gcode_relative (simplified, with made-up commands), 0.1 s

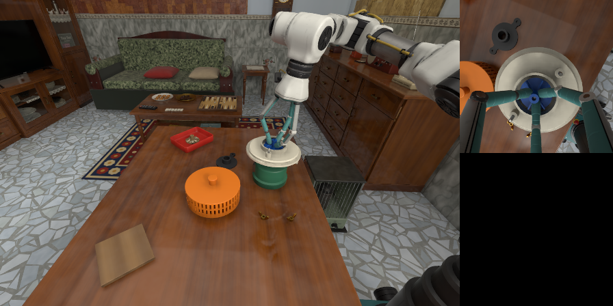R 439 -303 143, 14 -4 -99, -98 13 -15, 10, tips 0 -14 198, 9 4 197, -9 5 197. Base. Camera 549 249 470, 4 -83 -56, -100 -5 0

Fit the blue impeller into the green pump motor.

G91 G1 X0.0 Y0.0 Z0.0 A0.0 B0.0 C0.0 S0.0
M100 (thumb) 0.0 -3.6 1.0
M100 (index) 4.6 2.5 1.5
M100 (middle) -4.5 2.5 1.5
